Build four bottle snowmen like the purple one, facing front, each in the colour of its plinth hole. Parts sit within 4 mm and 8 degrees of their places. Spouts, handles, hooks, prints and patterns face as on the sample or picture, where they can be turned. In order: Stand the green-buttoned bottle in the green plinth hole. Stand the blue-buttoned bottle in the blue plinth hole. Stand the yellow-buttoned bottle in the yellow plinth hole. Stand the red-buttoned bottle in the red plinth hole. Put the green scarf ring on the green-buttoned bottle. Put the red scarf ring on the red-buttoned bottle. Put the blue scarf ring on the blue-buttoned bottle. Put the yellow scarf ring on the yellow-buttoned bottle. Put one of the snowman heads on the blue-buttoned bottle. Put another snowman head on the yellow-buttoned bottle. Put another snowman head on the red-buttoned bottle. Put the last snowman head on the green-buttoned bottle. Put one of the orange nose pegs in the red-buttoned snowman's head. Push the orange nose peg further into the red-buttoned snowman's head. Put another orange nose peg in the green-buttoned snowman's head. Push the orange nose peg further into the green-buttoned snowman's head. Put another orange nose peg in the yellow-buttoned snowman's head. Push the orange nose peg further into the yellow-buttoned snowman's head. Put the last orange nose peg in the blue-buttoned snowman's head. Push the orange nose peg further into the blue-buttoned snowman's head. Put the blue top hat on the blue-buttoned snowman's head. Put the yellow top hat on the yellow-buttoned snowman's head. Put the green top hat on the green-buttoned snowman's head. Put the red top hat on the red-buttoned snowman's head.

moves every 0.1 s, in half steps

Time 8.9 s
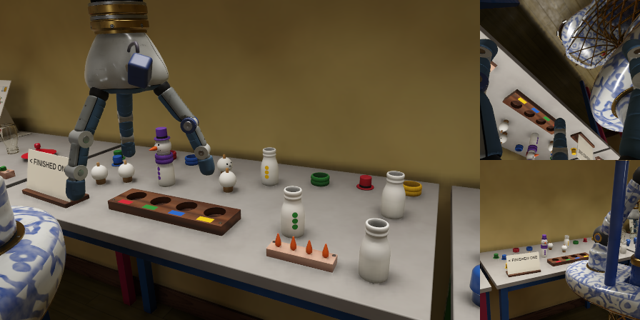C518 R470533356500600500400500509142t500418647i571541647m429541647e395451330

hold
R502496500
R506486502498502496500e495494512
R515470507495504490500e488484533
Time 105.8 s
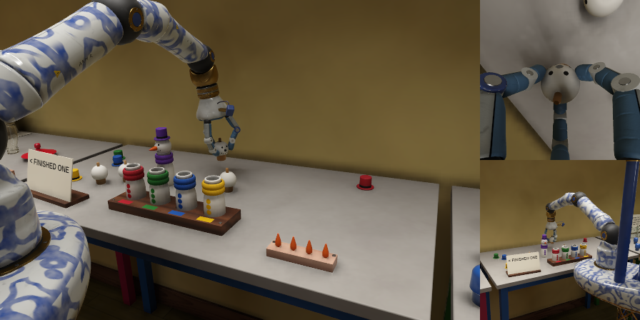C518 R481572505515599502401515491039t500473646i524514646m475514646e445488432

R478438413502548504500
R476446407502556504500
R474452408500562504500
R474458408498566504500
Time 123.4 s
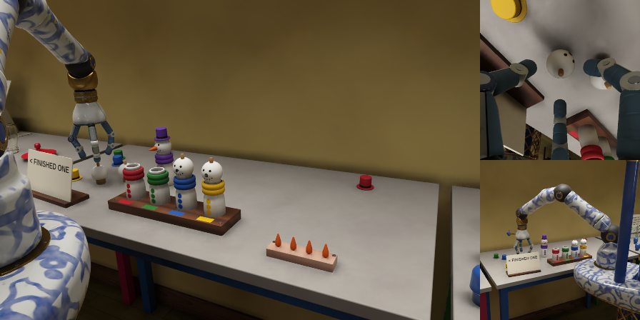C518 R393574504500600499600500491062t500461646i534519647m466520647e393476431

hold
R500502500500502502500
R502514498499510508500
R502528498497520516500
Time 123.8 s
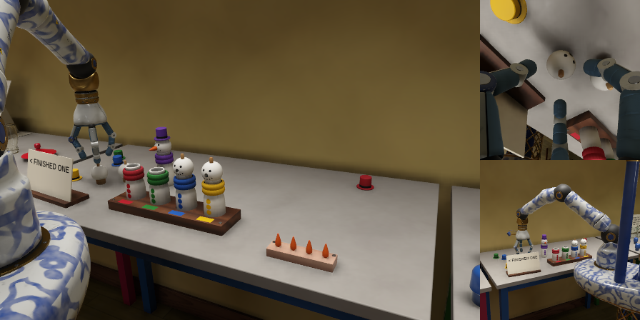C518 R393576504497600499599503488062t500461646i534519647m466520647e394476432

R502542498497518516500
R502550498499510512500
R502544500
R500532500500502502500
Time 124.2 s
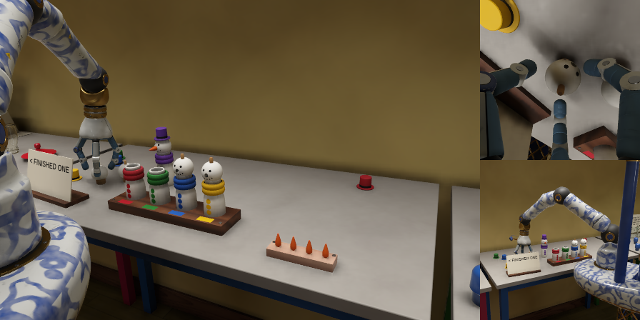C518 R393585504488599498597511479062t500461646i534519647m466520647e397480435

R502516500
R502504500
hold
hold
R498498500t500502500i497498500m502499500
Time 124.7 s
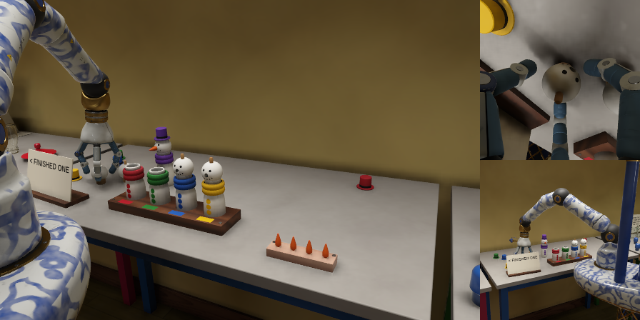C518 R393587504488599498597511478062t500461646i534519647m466520647e398481436

Rt500504500i495497500m504497500
Rt500504500
Rt500504500i495497500m504498500
Rt500504500i495497500m504498500
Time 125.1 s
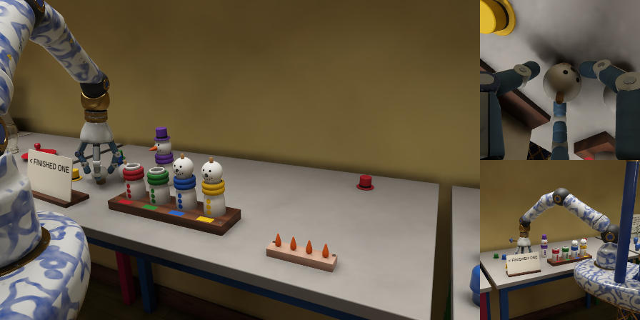C518 R393587504488599498597511478052t500466646i529517647m470517646e397481436

Rt500504500i495497500m504498500
Rt500504500i495497500m504498500
Rt500504500i499500499m501499500
R500494498t500504501m500501500
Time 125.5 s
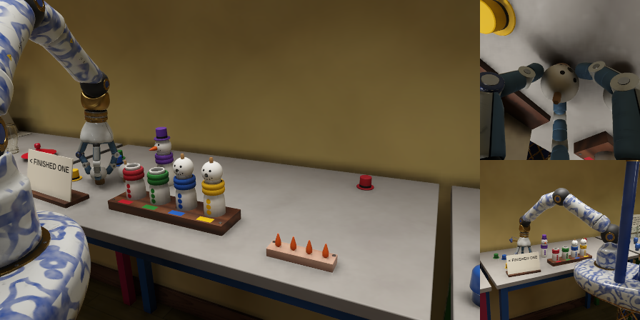C518 R393587504488599498597511478044t500471646i525514647m473515647e397481436

R500486498t500503499i493496497m506497498
R500478500t500510496i482489493m517490493
R500476500t500518492i473484487m526484487
R500486500t500520490i472485485m528484485
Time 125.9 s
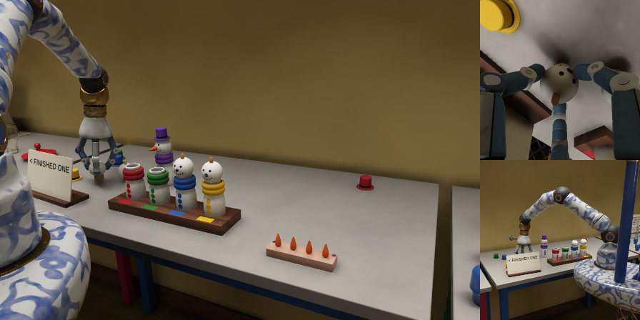C518 R392583503488599499597511478040t500472646i523512646m474514646e397479434

Rt500520491i474486486m528485486
hold
hold
R504474496i474486486
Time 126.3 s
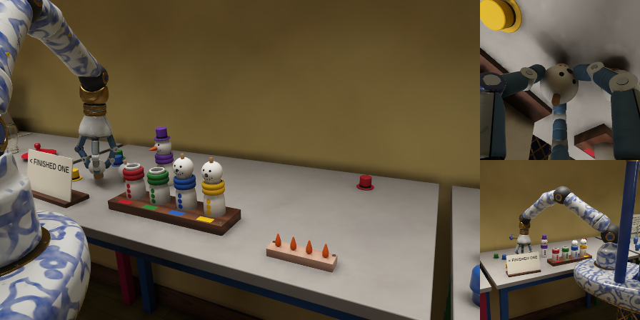C518 R392583503488599498597511478039t500473646i523512646m474515646e397479434

R509452489502494500500
R521442479504472498500
R528444472506448496500
R532454468506436496500
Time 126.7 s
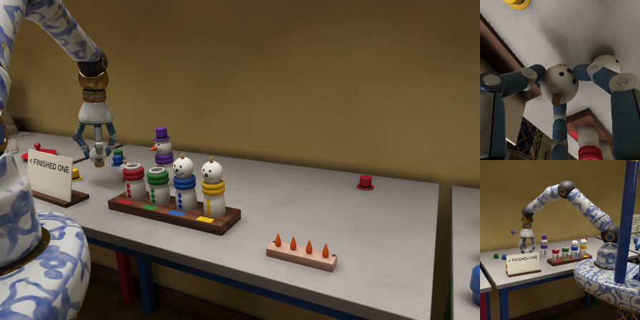C518 R397572499490599500599510499039t500473646i523513646m474515646e400470428

R530464468506430496500
R528470472504428496500
R526472472504428494500
R526476472504428494500
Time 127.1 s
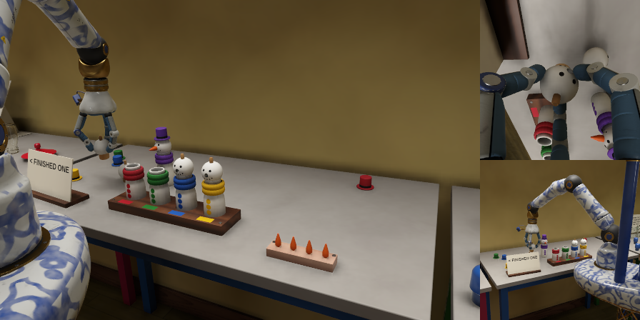C518 R403565493494600500586505551039t500473646i523513646m474515646e405463421

R526480472504430496500
R524482474502430496500
R522480474500428494500
R522480476500428494500
